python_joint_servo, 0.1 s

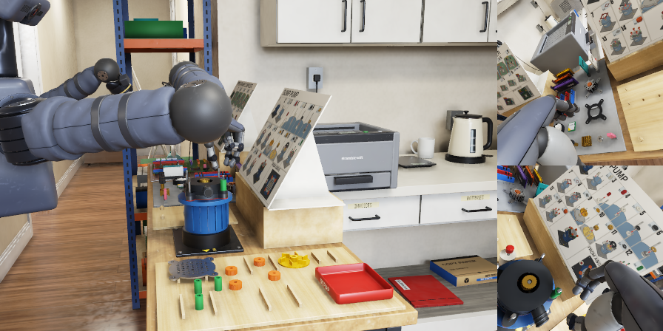R joints 102 55 -86 127 71 -79 62, 481 -163 224, 0 0 -100, 98 20 0, 27, tips 15 26 125, 24 68 125, 6 68 125, -10 40 66, -22 39 59. L joints 66 71 -41 126 70 -91 47, 472 305 240, 0 0 -100, -100 0 0, 96, tips 15 12 123, 21 -106 124, 4 -106 125, -13 -107 122, -28 -104 102. Torso joints 635. Base. Camera -62 -1149 446, 52 83 -20, 85 -53 -1
right.servo_j([1.772, 0.969, -1.500, 2.213, 1.238, -1.373, 1.079])
right.gripper.move(0.027)
right.move_thumb(0.015, 0.026, 0.125)
right.move_index(0.024, 0.068, 0.125)
right.move_middle(0.006, 0.068, 0.125)
right.move_ring(-0.010, 0.040, 0.066)
right.move_little(-0.022, 0.039, 0.059)
left.servo_j([1.149, 1.239, -0.721, 2.198, 1.224, -1.589, 0.816])
left.gripper.move(0.096)
left.move_thumb(0.015, 0.012, 0.123)
left.move_index(0.021, -0.106, 0.124)
left.move_middle(0.004, -0.106, 0.125)
left.move_ring(-0.013, -0.107, 0.122)
left.move_little(-0.028, -0.104, 0.102)
torso.move(0.635)
base.move(0.000, 0.000, 0.000)

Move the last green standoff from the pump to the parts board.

right.servo_j([1.753, 0.840, -1.522, 2.160, 1.164, -1.435, 1.237])
right.move_ring(-0.010, 0.040, 0.065)
left.servo_j([1.151, 1.238, -0.720, 2.202, 1.225, -1.594, 0.820])
